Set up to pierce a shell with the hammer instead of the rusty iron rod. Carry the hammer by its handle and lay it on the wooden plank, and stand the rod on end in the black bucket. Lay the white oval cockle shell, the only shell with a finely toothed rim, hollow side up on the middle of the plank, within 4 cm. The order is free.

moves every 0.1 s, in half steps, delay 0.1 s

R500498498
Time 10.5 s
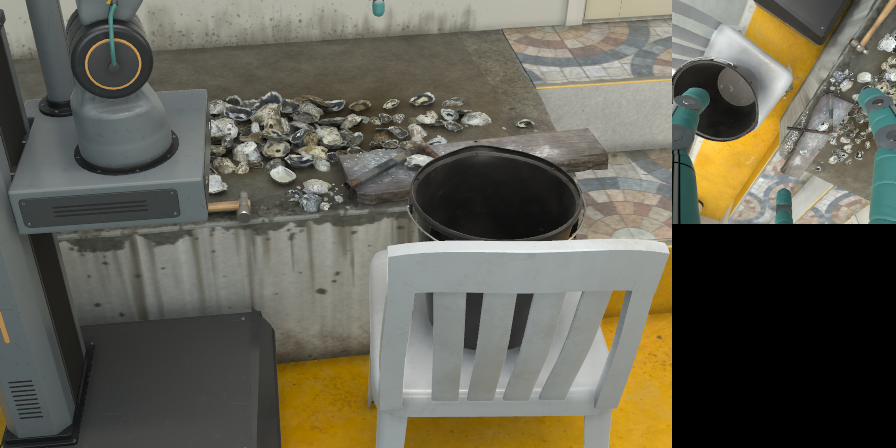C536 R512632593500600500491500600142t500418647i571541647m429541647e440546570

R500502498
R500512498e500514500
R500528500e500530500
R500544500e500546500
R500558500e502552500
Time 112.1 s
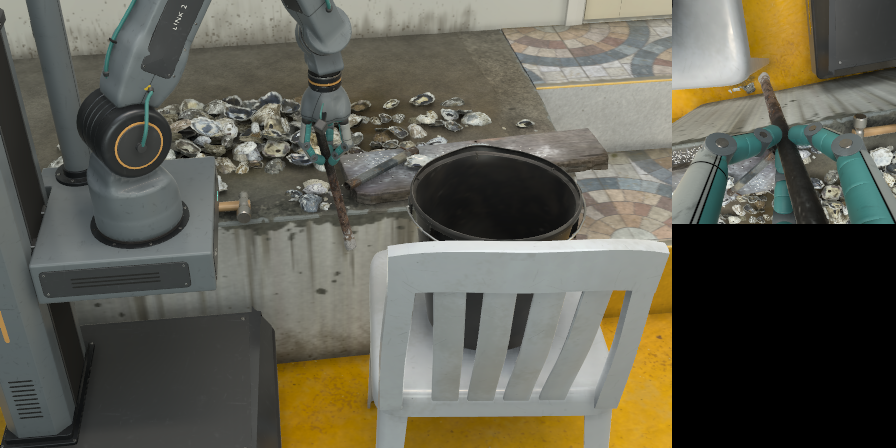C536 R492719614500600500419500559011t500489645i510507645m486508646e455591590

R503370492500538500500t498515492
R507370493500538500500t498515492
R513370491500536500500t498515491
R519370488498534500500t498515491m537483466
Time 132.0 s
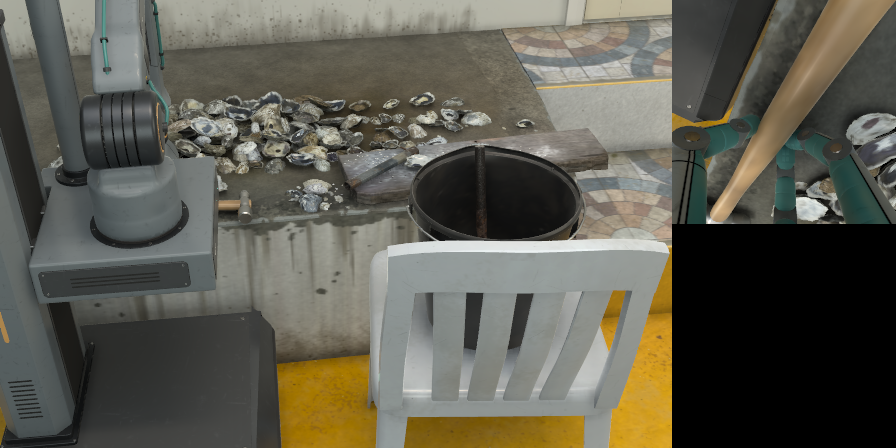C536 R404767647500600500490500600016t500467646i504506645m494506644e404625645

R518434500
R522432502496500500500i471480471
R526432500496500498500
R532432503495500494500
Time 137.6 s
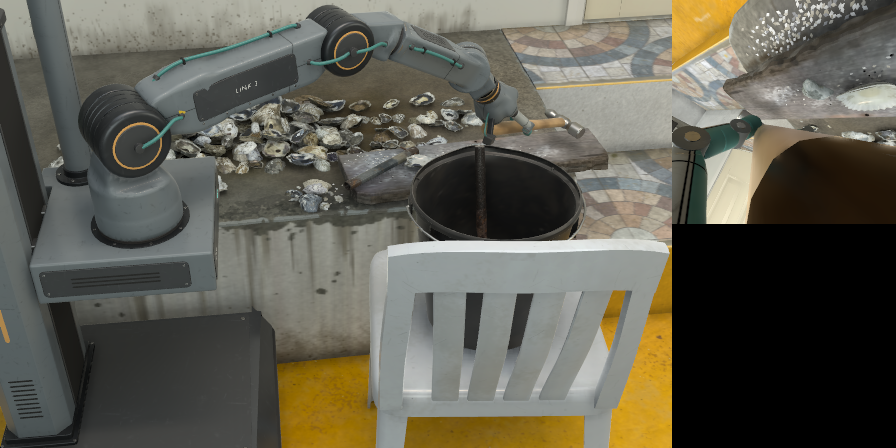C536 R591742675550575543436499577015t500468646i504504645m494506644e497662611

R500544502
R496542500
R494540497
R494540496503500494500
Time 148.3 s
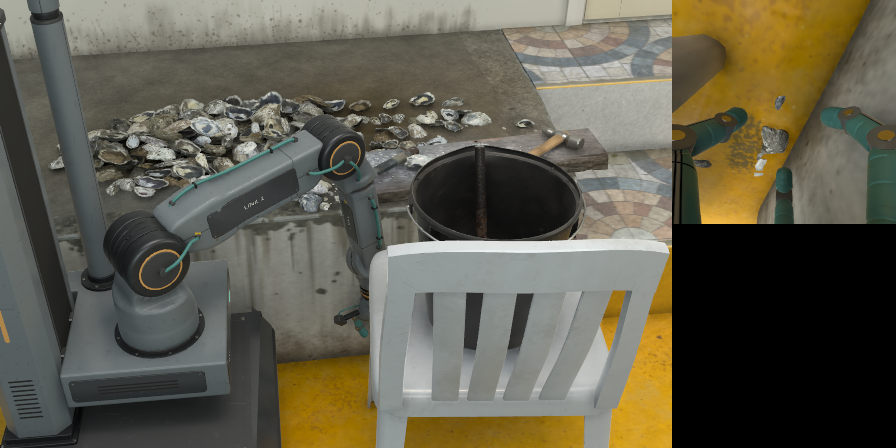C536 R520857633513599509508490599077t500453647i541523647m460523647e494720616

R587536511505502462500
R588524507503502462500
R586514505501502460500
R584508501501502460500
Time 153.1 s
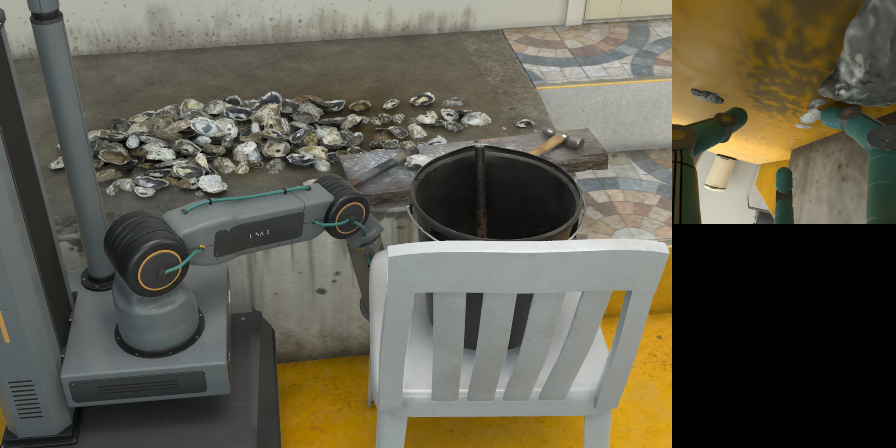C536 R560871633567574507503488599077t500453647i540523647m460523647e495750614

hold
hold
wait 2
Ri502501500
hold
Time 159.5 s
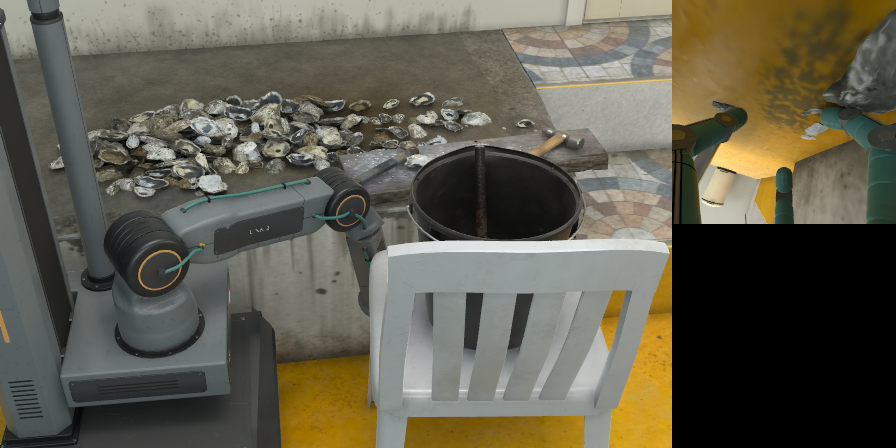C536 R555870629560580500506495600077t500453647i540524647m460523647e496746614

R493498493498502504500
R494498496
R498496498
R504490500500500498500
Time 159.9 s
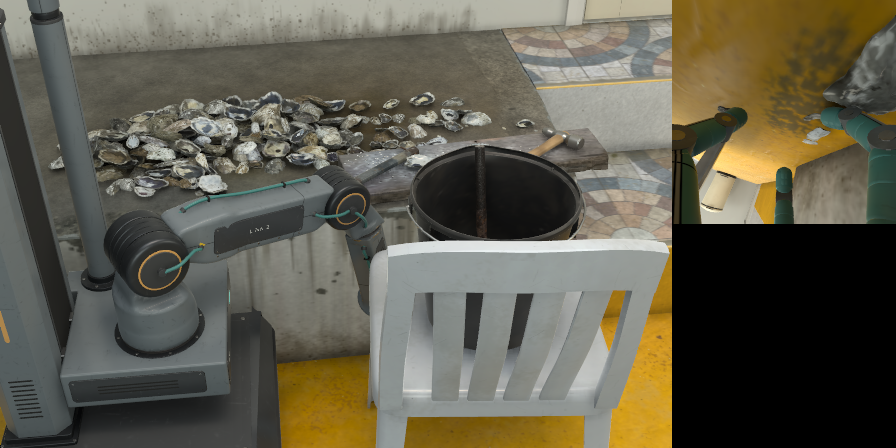C536 R554870627558581498507497600077t500453647i540523647m460523647e496745615

R510484505503498494500
R513474507503498492500
R515470507503498490500
R514474505
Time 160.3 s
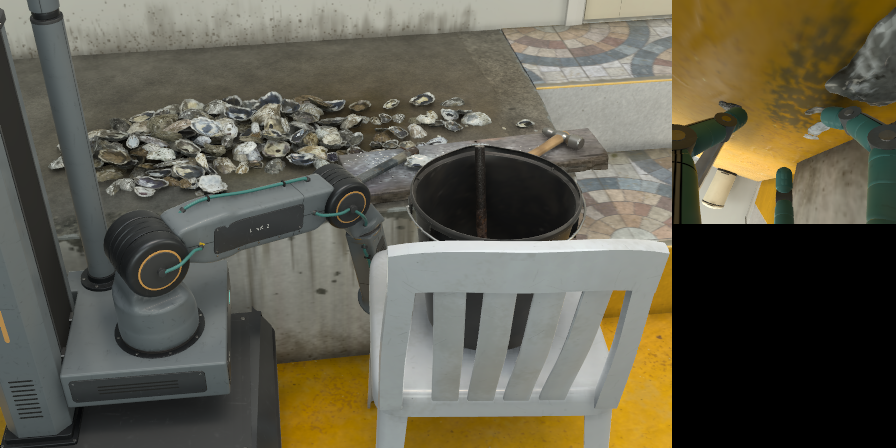C536 R555868628560580499507496600077t500453647i541523647m460523647e496744615

R506486503502500496500
hold
hold
hold
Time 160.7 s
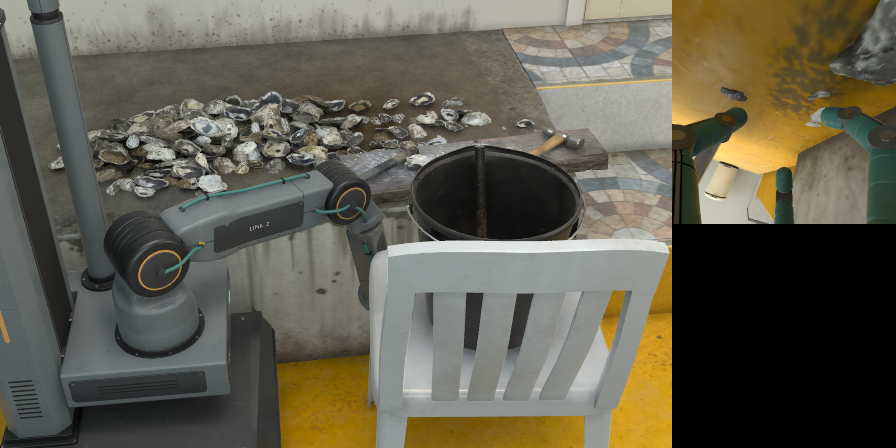C536 R557865629562578500506495600077t500453647i541523647m460523647e496742615

R488492501500500504500
R476488502501500508500
R464486503501500510500
R458490500503500512500
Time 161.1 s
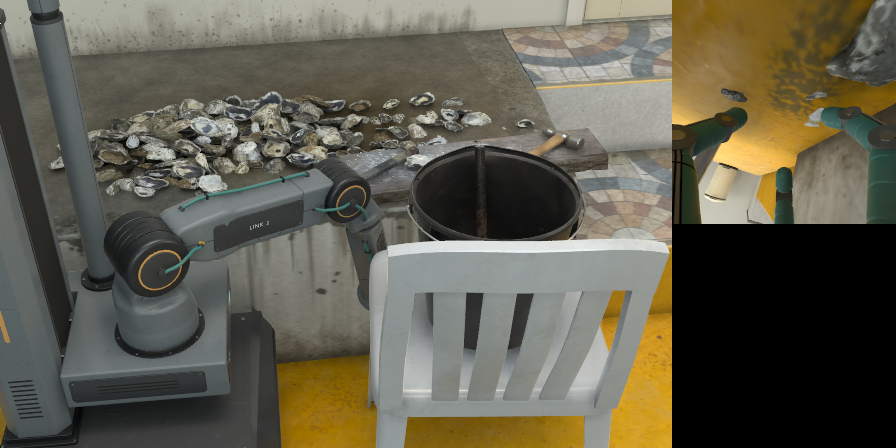C536 R555865629561579500506495600077t500453647i541523647m460523647e496740615

R454494502503498514500
R450498502503498516500
R448502502502498518500
R448504502502500518500
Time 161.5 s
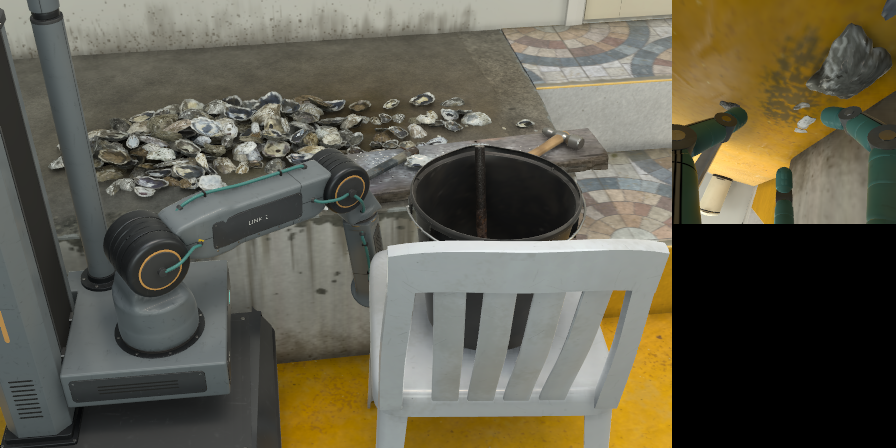C536 R547864629555584502506494600077t500453647i541523647m460523647e495736616

R448504502503500516500
R450506502503500516500
R452504500503500516500
R456504500503500514500
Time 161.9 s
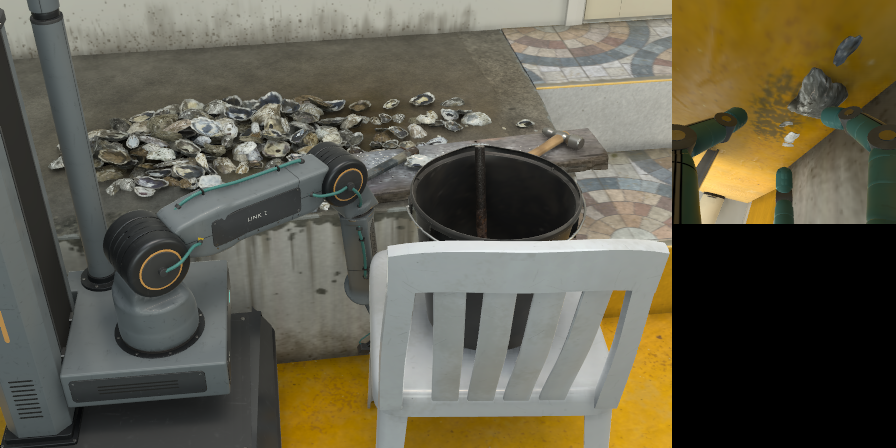C536 R538865629546589503507493600077t500453647i541523647m460523647e494733617

R470502499501498510500
hold
hold
R498498500
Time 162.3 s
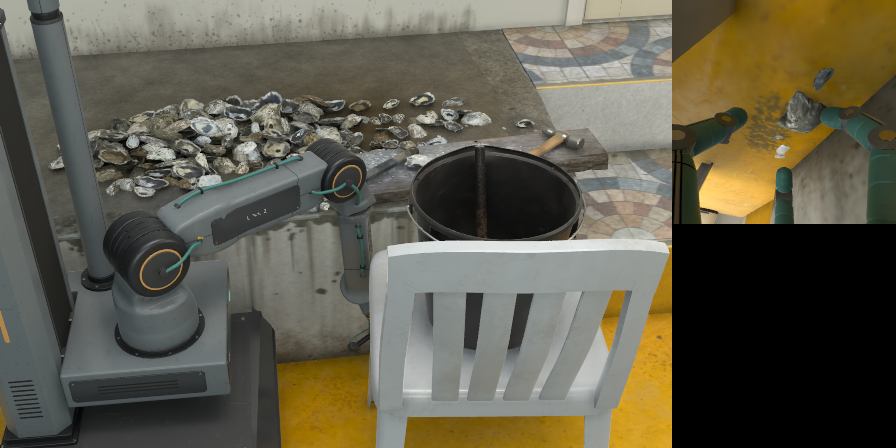C536 R532866629540591504507493600077t500453647i541523647m460523647e494732618

hold
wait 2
R502506500
R502516502
R502522502
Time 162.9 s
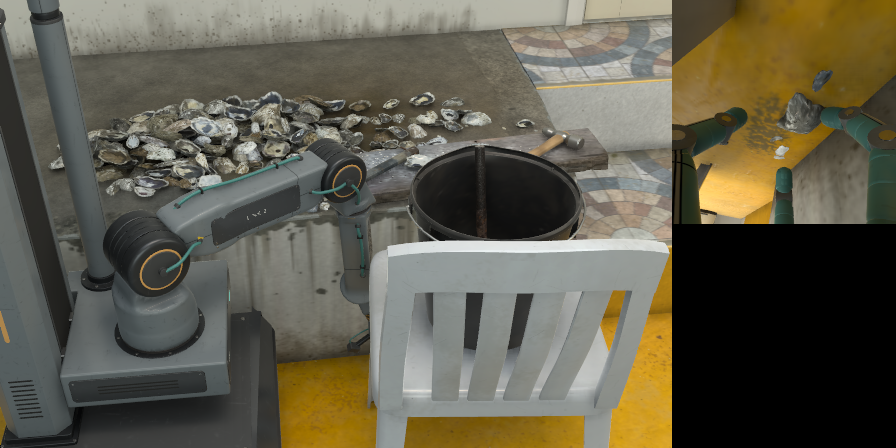C536 R532866630540591504506493600077t500453647i541523647m460523647e494732618

R502522502502500498500
R502520500
R504518500
R506512501500500498500
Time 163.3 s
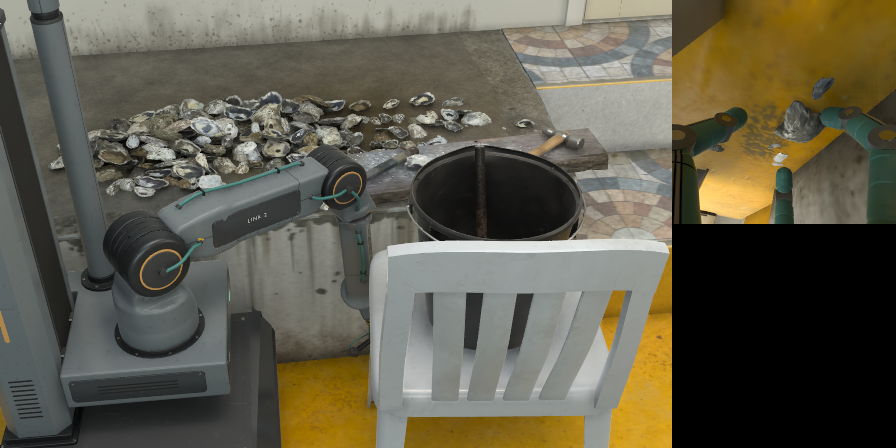C536 R532870630541591504506492600077t500453647i541523647m460523647e494736618

R506506499500500496500
R508500499501500494500
R512496501501500492500
R514496501501500492500
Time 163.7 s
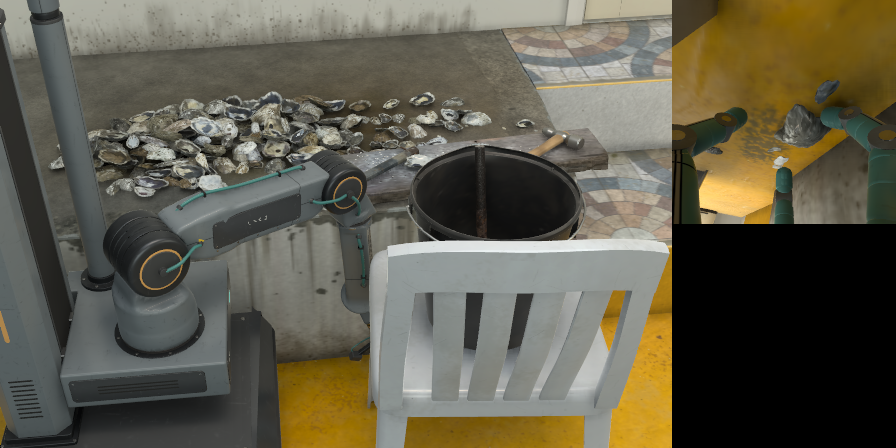C536 R534872630542591505506492599077t500453647i541523647m460523647e494738618

R516496501501500492500
R516496501501500492500
R516496501501500492500
R514496501501500492500
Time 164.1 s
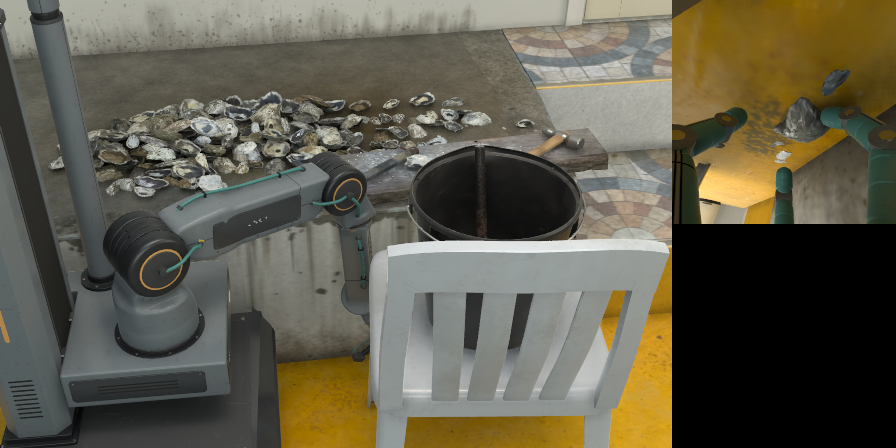C536 R536872630546589505506492599078t500453647i541523647m460523647e494739618

R512496501501500492500
R510496501
hold
R500492500
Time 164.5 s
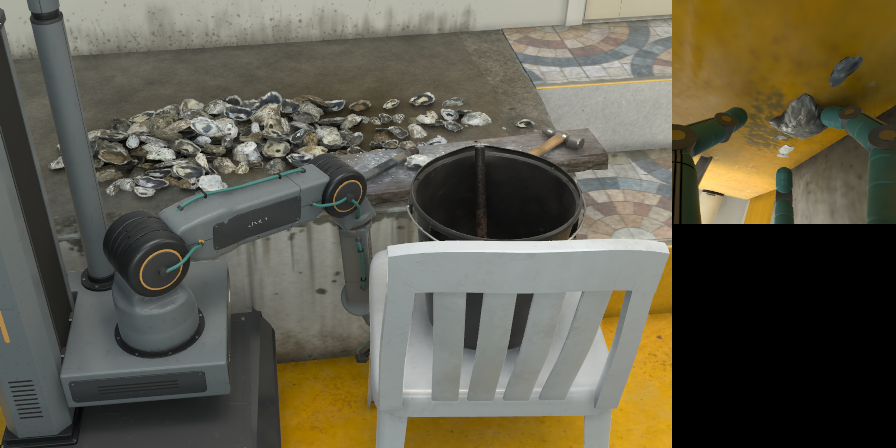C536 R538871630550587505505491599078t500453647i541523647m460523647e494740618

R494484497500500502500
R488474497499500506500
R484468497499502508500
R488474497
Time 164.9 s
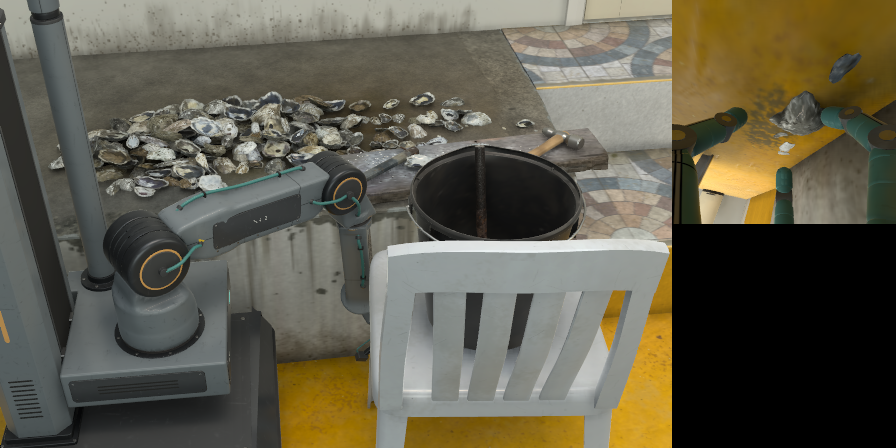C536 R538869630549587505505491599078t500453647i541523647m460523647e494738618

R492484497500500504500
hold
hold
R500498500
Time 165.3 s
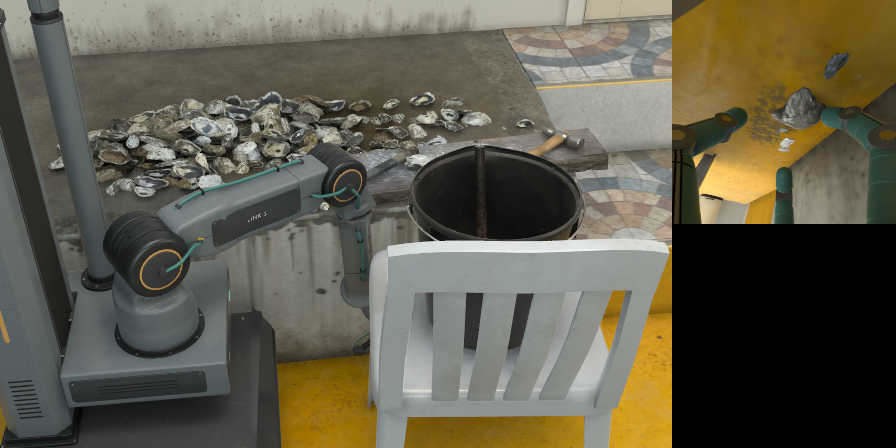C536 R536866630547588505506492599078t500453647i541523647m460523647e494734618

hold
R490494503499500506500
R471486506503500514500
R451476510504498524500
R437468511503498530500
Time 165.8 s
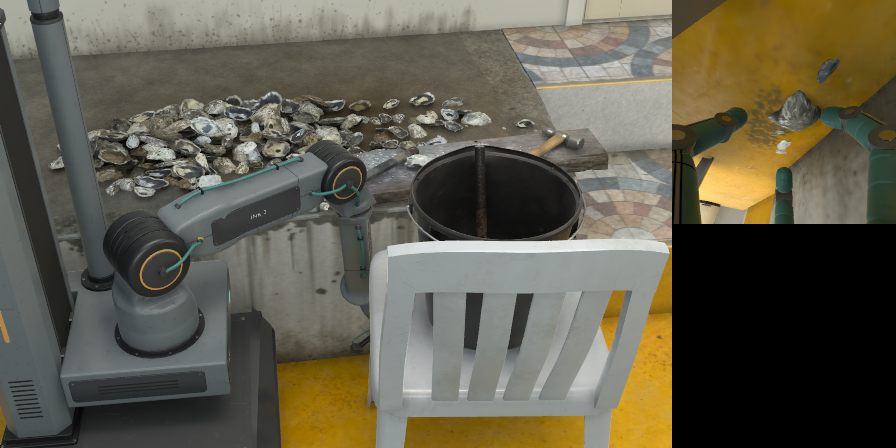C536 R533865630542590505506492599078t500453647i541523647m460523647e494732618

R429456510503498534500
R425442508503500536500
R431438504503500532500
R448448500502498526500
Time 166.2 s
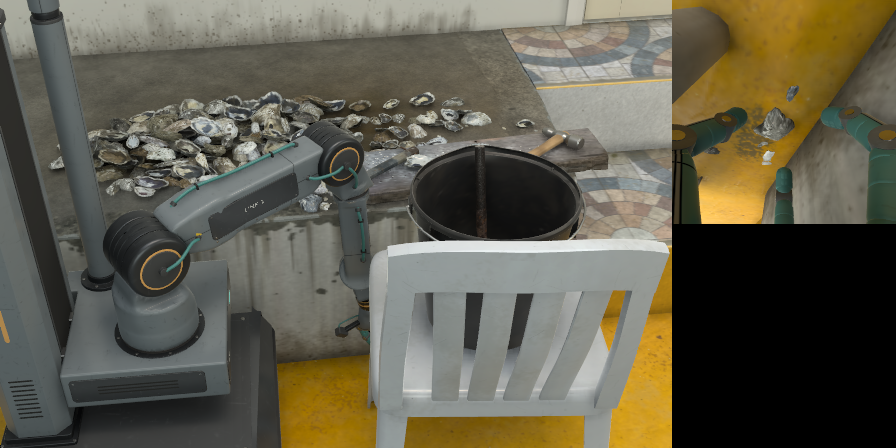C536 R521858632524597507507491599078t500453647i541523647m460524647e493722618

R464460497500498518500
R476468496499498512500
R478472498497498510500
R478472496497496510500
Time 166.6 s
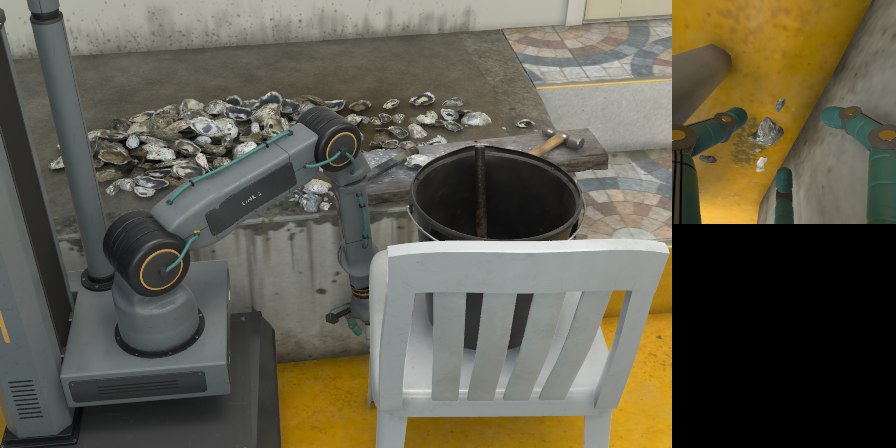C536 R515852631514599507507492599078t500453647i541523647m460523647e491714617

R478472498499496510500
R480472500499498510500
R478466496497500510500
R473438492497504512500
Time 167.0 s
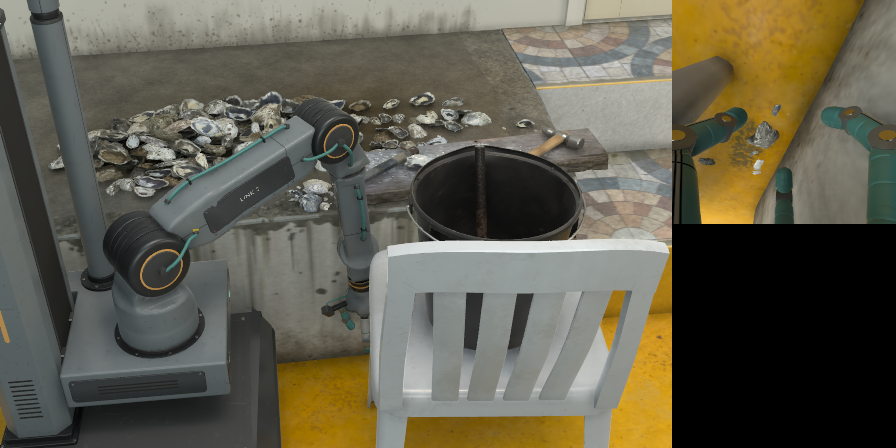C536 R511847631509599507506493600078t500453647i541523647m460523647e490709616

R471406487495508512500
R471382484493508509500
R476372480493506507500
R482368480494504503500
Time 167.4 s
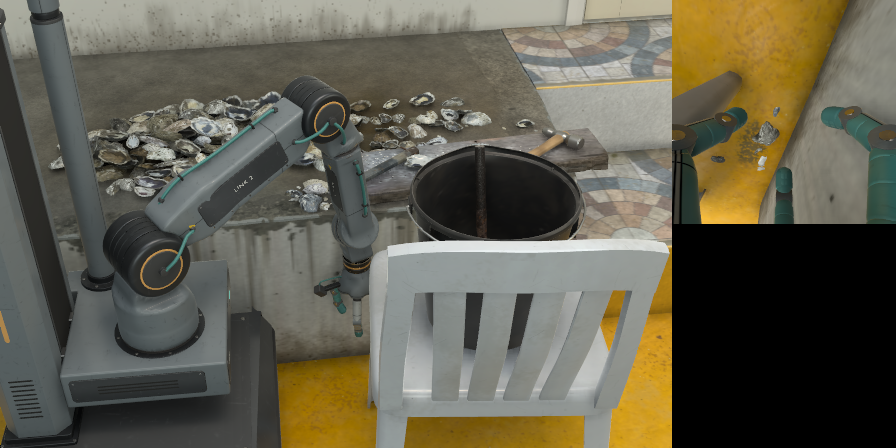C536 R506832629503600504510496599078t500453647i541523647m460524647e486696614

R486368481494502501500
R487368483
R485368485496500502500
R483368487498502504500
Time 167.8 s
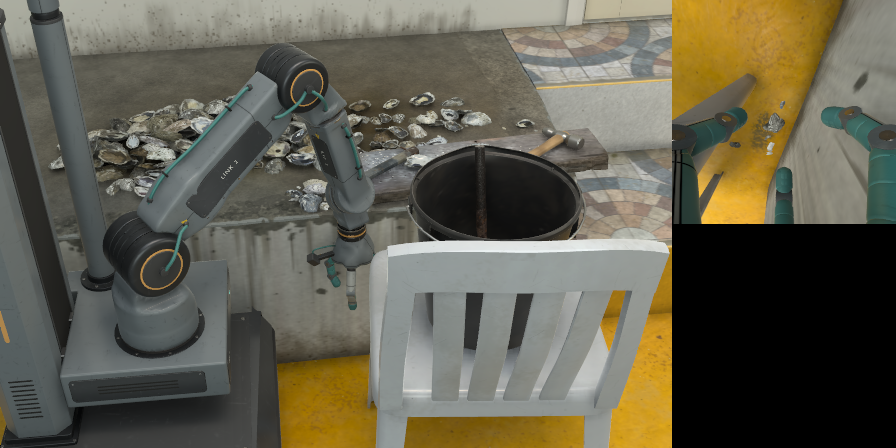C536 R503810626503600501511499599078t500453647i541523647m460523647e477677608

R481368486
R481368486
R479368484498500502500
R479370482
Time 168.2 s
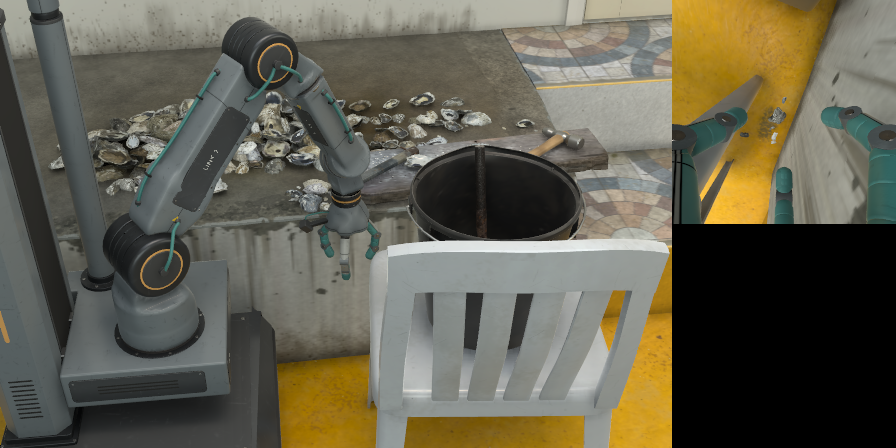C536 R500788624501600500512499599078t500453647i541523647m460524647e465661599

R477370482
R477370482500500502500
R478370480
R478370480
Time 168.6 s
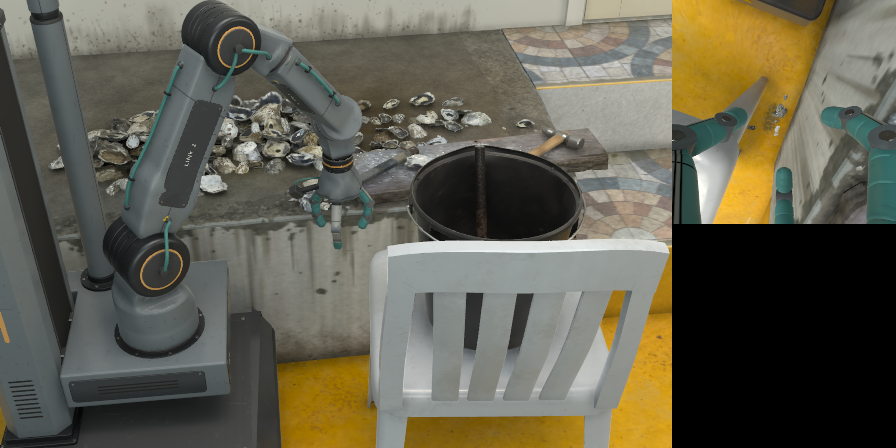C536 R496766621501600500512500599078t500453647i541523647m460524647e451649589

R478372480
R480372480
R480380480
R483398485
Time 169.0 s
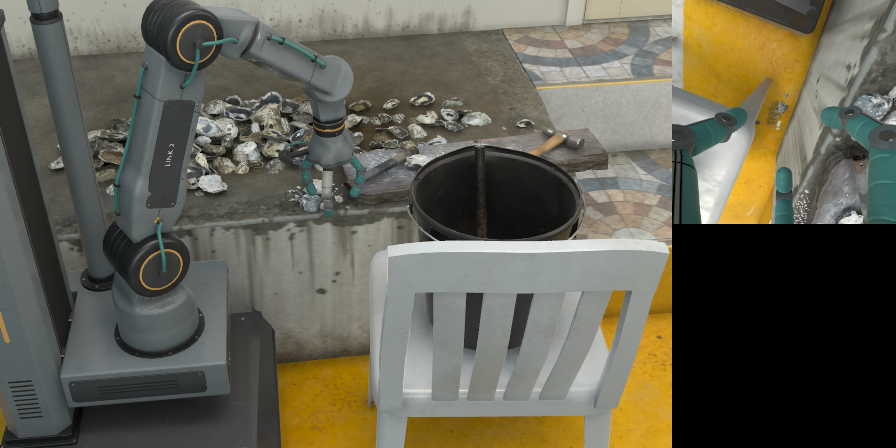C536 R493744617501600500512500599078t500453647i541523647m460524647e438642579

R487424487
R493454493
R496478496
hold
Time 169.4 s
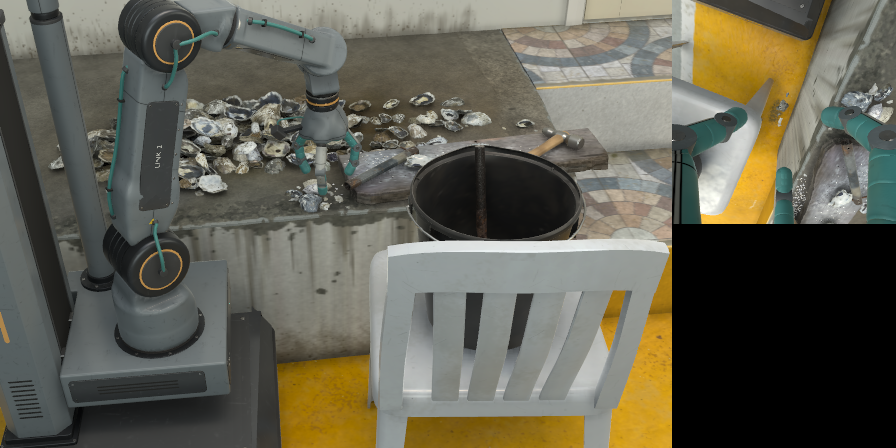C536 R491732615501600500512500599078t500453647i541523647m460524647e431640573

hold
hold
hold
hold
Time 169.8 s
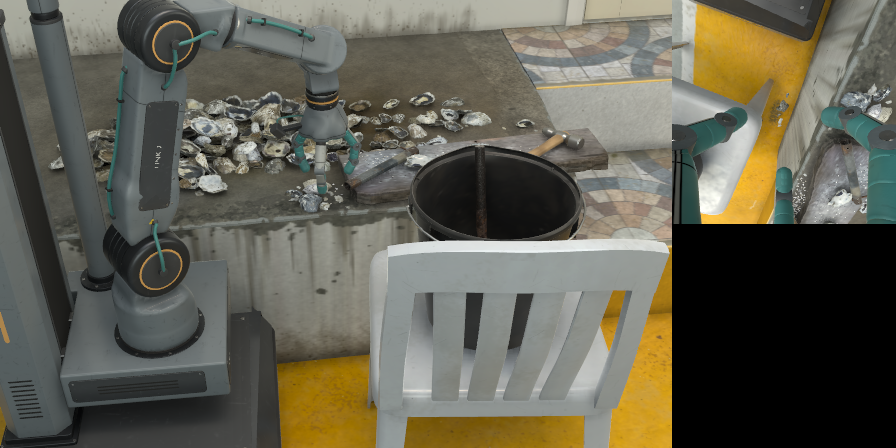C536 R490731615501600500512500599078t500453647i541523647m460524647e430640573

hold
hold
hold
hold
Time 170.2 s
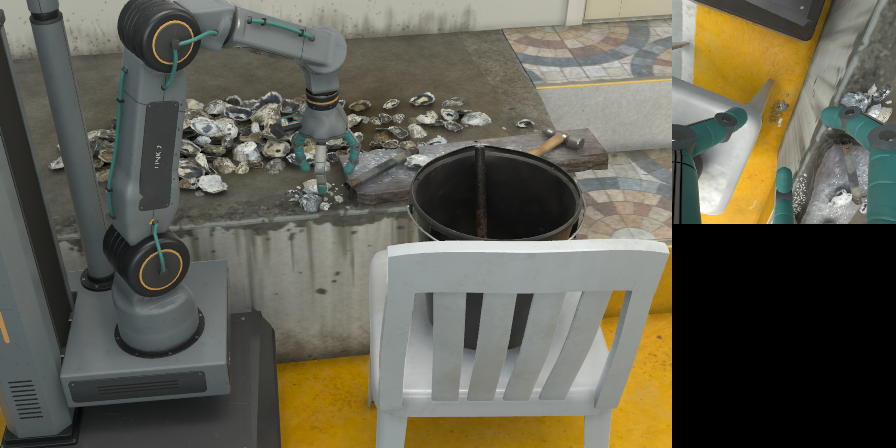C536 R490731615501600500512500599078t500453647i541523647m460524647e430640573

done
